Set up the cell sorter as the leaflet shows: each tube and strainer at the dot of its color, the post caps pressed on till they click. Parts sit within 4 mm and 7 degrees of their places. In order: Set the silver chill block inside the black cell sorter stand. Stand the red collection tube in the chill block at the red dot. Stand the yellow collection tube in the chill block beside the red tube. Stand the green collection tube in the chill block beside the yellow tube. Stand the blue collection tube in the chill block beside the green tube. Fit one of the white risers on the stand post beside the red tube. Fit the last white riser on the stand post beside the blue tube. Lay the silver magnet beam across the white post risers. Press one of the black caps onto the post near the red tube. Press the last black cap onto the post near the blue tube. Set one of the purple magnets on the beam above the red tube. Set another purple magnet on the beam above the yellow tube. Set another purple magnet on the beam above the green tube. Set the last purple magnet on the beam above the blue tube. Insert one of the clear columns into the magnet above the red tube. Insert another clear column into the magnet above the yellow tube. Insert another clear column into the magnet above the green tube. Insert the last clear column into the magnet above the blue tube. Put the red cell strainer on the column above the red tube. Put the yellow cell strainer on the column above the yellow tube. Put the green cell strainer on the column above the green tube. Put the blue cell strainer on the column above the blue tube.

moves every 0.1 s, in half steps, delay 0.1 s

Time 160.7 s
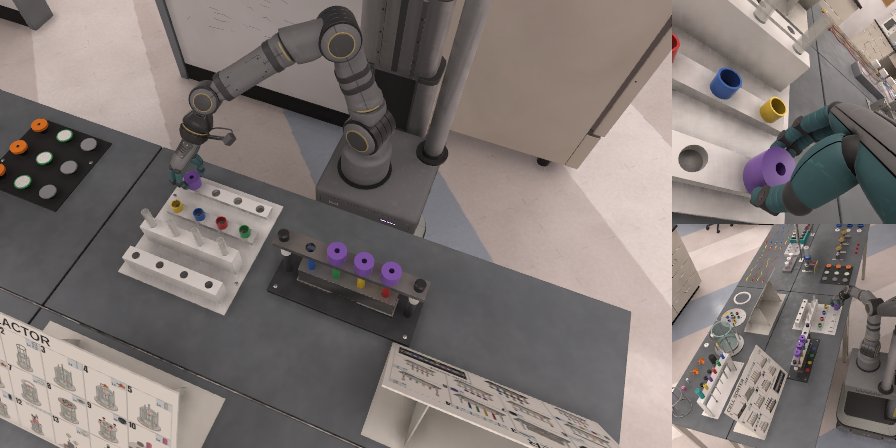C559 R417734416501600500429500430032t513513605i520558606m506558606e504660454

R549408461502492506500
R566404445502488506500i500496499m499495498
R580408437505486507500t500509499
R588414429505486507500e604502416
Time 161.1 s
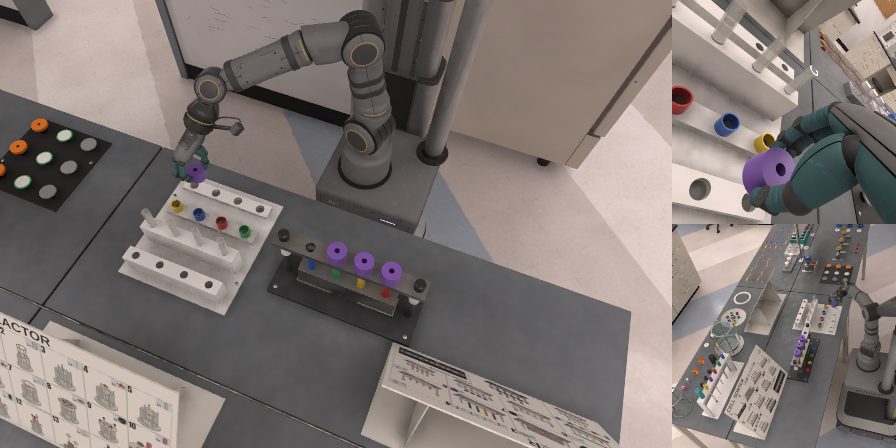C559 R424719410497600501432499427032t513513605i520558606m505558606e515657447

R593422425505486507500e604512421
R594426425505484507500e599520431
R597432421505484507500
R597434421506484508500t500508499m500496499
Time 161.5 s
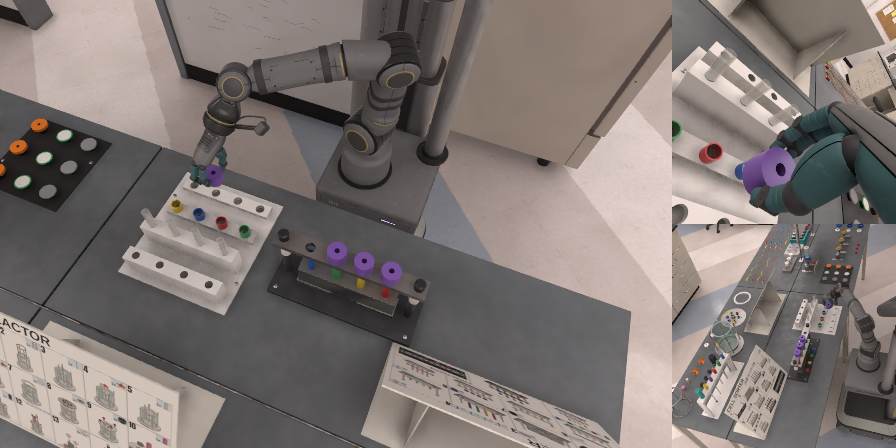C559 R439706398492600504438498421032t513513605i520558606m505557606e532658434

R599438420506484508500
R601440420506482508500e573530479
R603444419505482507500e567532483
R605448418505482507500e561532486
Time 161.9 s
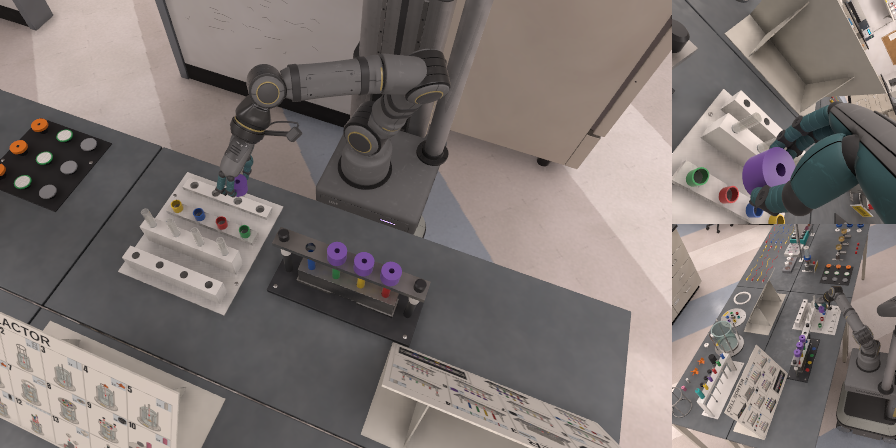C559 R456696385486599506446498416032t513513605i520558606m505558606e546663428

R606454416505484507500e553530493
R606460416507482508500e548528496
R606472416507482508500e544528497
R608482415506482508500e542528496
